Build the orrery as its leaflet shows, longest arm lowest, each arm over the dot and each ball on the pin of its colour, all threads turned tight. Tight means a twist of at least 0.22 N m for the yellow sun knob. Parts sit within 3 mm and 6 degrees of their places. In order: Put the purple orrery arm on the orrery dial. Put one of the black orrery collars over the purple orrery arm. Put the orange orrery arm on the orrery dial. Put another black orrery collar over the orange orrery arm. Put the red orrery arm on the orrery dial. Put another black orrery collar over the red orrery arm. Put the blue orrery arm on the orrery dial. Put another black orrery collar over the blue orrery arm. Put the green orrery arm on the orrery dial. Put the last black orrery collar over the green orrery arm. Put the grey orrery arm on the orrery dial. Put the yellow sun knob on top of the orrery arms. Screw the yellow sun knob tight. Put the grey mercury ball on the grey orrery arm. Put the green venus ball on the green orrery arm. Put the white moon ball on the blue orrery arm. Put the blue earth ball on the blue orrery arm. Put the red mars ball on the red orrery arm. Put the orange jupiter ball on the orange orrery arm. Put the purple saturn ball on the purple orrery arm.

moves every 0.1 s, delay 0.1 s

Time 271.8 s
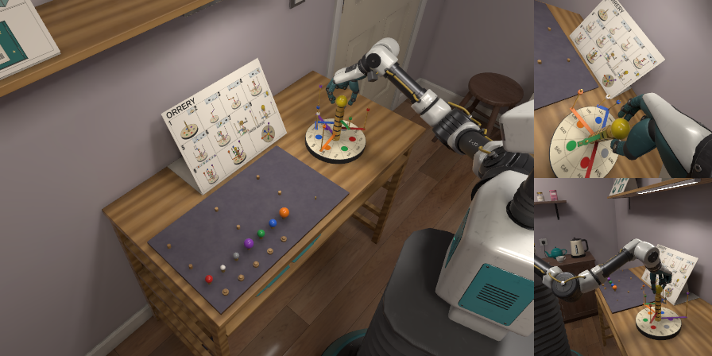C548 R567727541501600500402501521043t515518625i524575626m506575626r490540566l478539560e635702475

R500498498500461501500i500494500
R500498497500468500500t500505500m500495500
R500498496501479500500t500503499i500499499m500499499
R500497496t500511498i499495499m500497499r500500498l501500498
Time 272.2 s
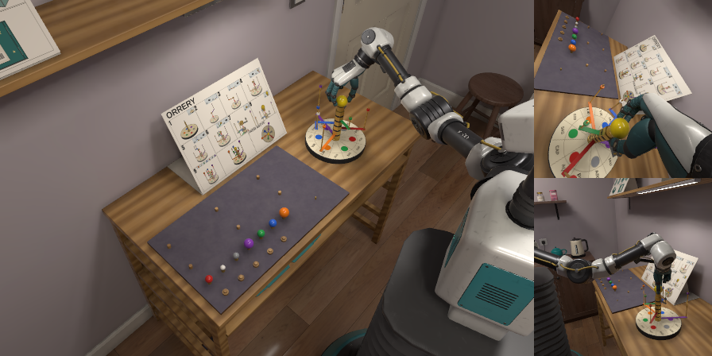C548 R566727542500600499404500472036t515520625i524571626m506571626r490540566l478539560e617693478

Rt501520495i499493498m500494497r500500497
R500497498500500500500t501522494i499492498m500493497l501500497
Rt501522495i499490498m500491497r500500497
Rt500521495r500500497l500500498
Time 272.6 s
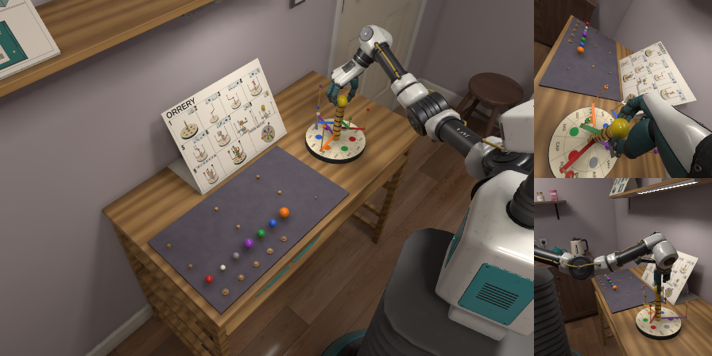C548 R567727542500600500406500467033t516522624i523570625m506570625r490540563l479539557e614690478

Rl500500498
R500497497501504500500t500520495i499491498m500492498r500500497l500500498
R500497498501513500500t500519495i499492498m500493498l501501498
R501497498500523500500t500518496i499493498m500494498r500501497l500501498
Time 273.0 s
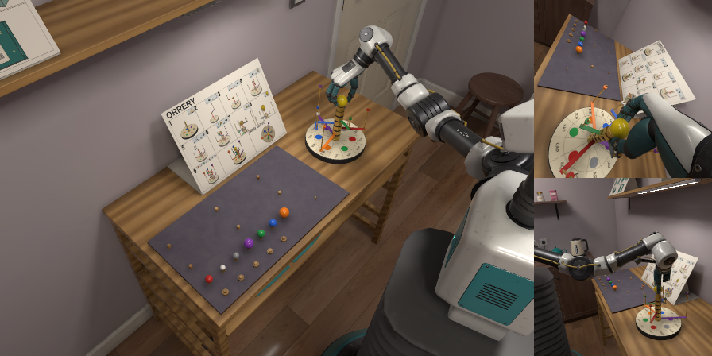C548 R567727541500600500404500471033t515521624i524569625m506570625r490540560l479540555e614690478

R501497499500534500500t500517496l500501498
R501497499500541500500i499494499l500500498
R500497498501544500500t501516497r499501498l500501498
R500497498500544501500t501517496
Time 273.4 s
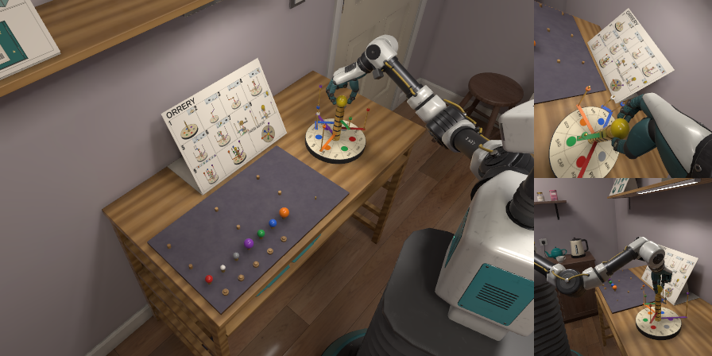C548 R567727541501600500402501519034t514522624i524570625m506570625r490541558l479541552e631700476

R500498498500546501500
R500498498500549500500t502516496m500494498r500502499
R500498498500551500500
R500498499500553500500
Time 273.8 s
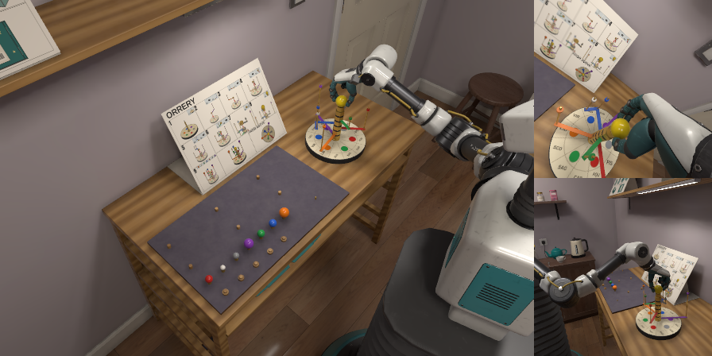C548 R567727541500600500434500575034t514522624i524570625m506571625r490543556l478542551e638707472

R500497499500554500500
R501497499500555499500
R501498498499555499500t503517496i499493498m499493498
R501497498499556499500
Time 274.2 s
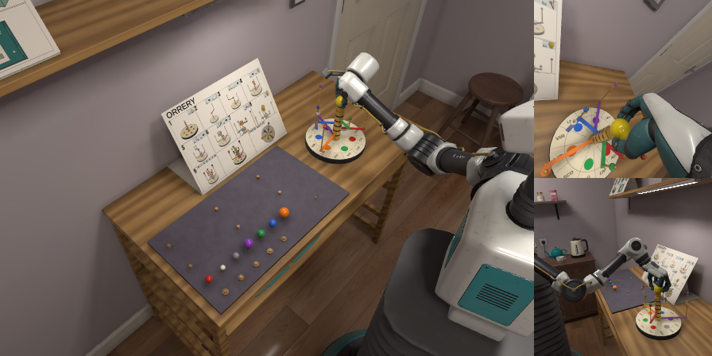C548 R567727542499600500503500600034t515521624i524570625m507570625r490543556l478542551e619716465

R501497498499555499500
R501497497499551498500t502519496i499492498m500493498
R501497497499547498500t502520495
R500497497500542499500t501510498i500496499m500496499
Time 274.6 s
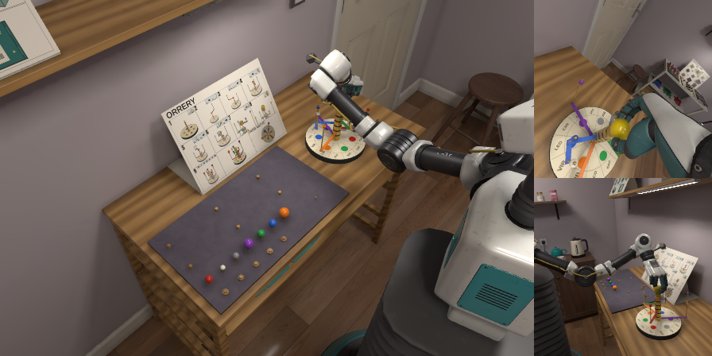C548 R567727542500600500570500572033t515522624i524570625m506570625r490543556l478542551e596709462

R501497497500536499500t500499500i499500500m499500500
R501497497t500497500i500502500m500502500
R501497497500495500500t500496500i500503500m500503500
R500498497500474500500i500503500m500503500
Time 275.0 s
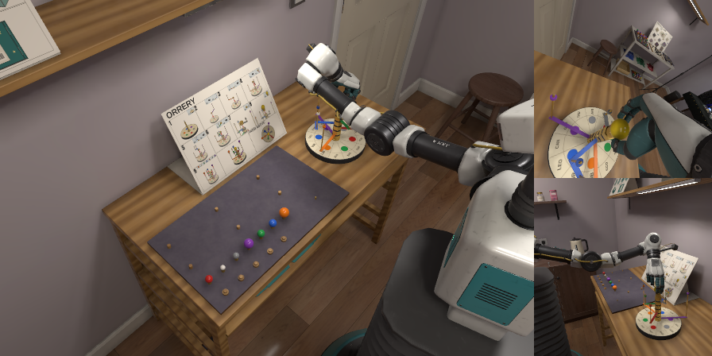C548 R567727541501600500592500540038t515519624i524572625m506572625r490543556l478542551e584694463

R501499498500463500500t500499500
R501498499500457500500r500499501l500499501
R501498499500452500500i500501500m500501500r500499502
R500498499500448500500i500501500m501501500r500498506l501498505
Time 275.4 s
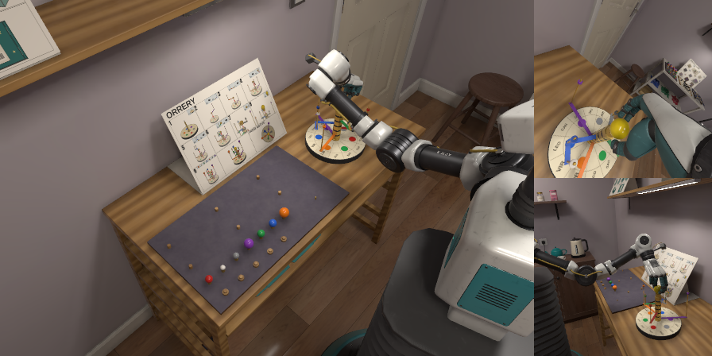C548 R567727541501600500559500581042t515518624i524574625m505574625r490543556l478541551e595709461

R500498499500446501500r500499504l501499504
R500498499500445501500r500499507l501498504
R500498498500445501500r500499505l500499504
R499498498499446500500l500500504
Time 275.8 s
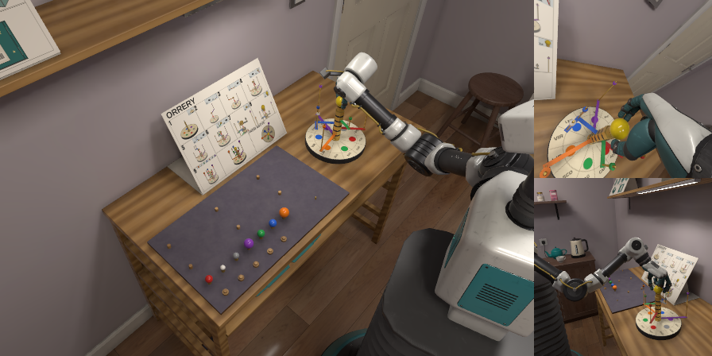C548 R567727542501600501486500599042t515518624i524575625m506575625r490541563l479539556e617716465

R499497498499447501500
R499497499499447501500r500500501
R500497499499450502500
R500497499499453502500
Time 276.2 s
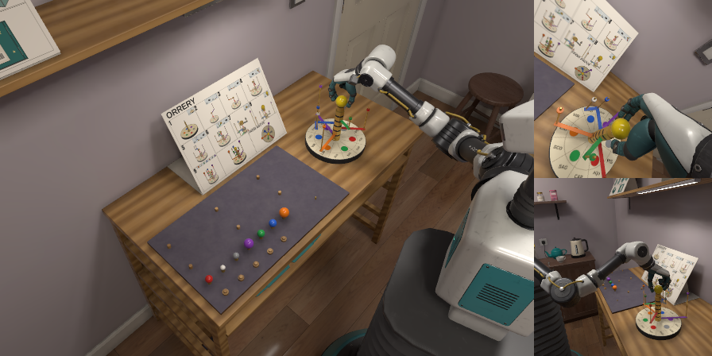C548 R567727541502600500422501563042t515518624i524575625m506575625r490540566l478539560e637708472

R501498500500455501500
R501498500500455501500
R500498499500457501500t500505500i500495500m500495500
R499497498500463501500
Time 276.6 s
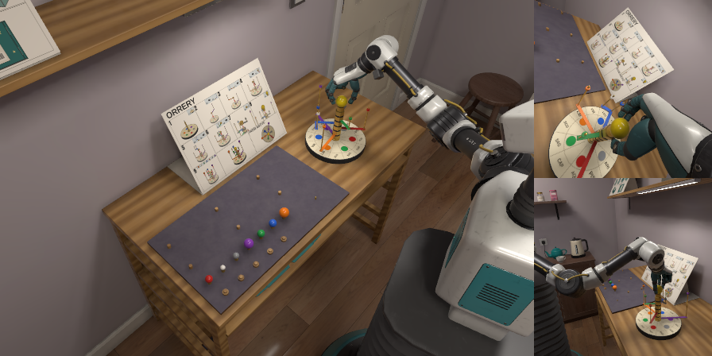C548 R567727542500600500400500504042t515518624i524575625m506575625r490540566l479539560e631700476

R500497497500469500500t500505500i500495500m500495500
R500497497500488500500t500503500i500499500m500500499
R500498497500511499500t500511498i499496499m500497499r500500498l500500498
R502498498501528499500t501519496i499493498m500494498r500500497l501500497
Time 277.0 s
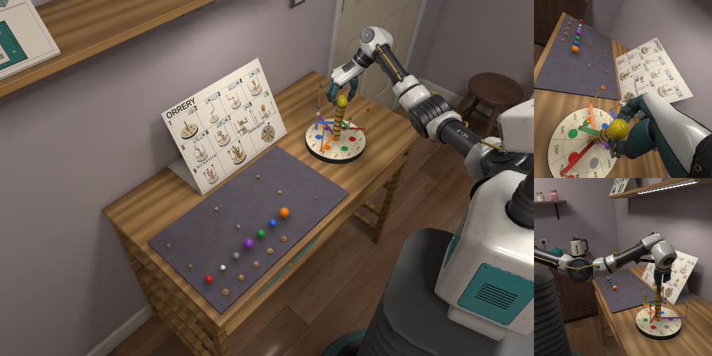C548 R566727542500600500403500475037t515519625i524571625m506570625r490540566l479539560e616692478

R502498498501538500500t502521495i499492498m500493498
R501498497500543501500t503521495i499489498m499491497r500500497l501501497
R500498497500544501500t504520495m499490497r500500497
R499498498500545500500l500500498
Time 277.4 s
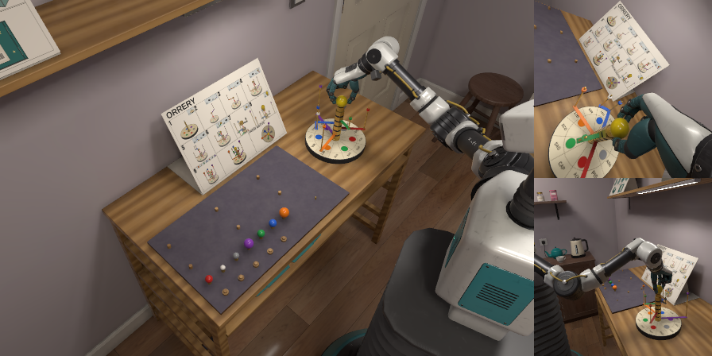C548 R567727542500600500404500528033t513522624i524570625m506570625r490540562l479540556e634701475

R499498498500547500500t505519495r500500497l500500498
R500498498500550500500t505518496i499490498m500491498l500500498
R500498498500553500500t505517496i499491498m500492498r500501497l500501498
R500498498500555500500t504516497l500501498
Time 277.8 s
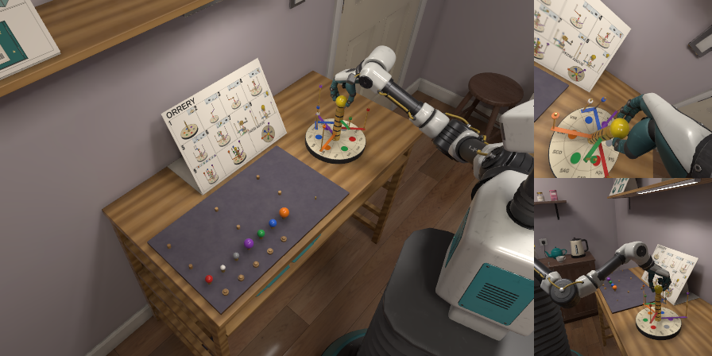C548 R567727542500600500442500582033t514522624i524570626m506570625r490540559l479540553e637708471

R500498498500555499500t503515497i499492498m500493498
R500498498500556499500t503514497m500494498r499501498l500501498
R499498498500556499500t503513497i499493498
R499498498500555499500m500495498
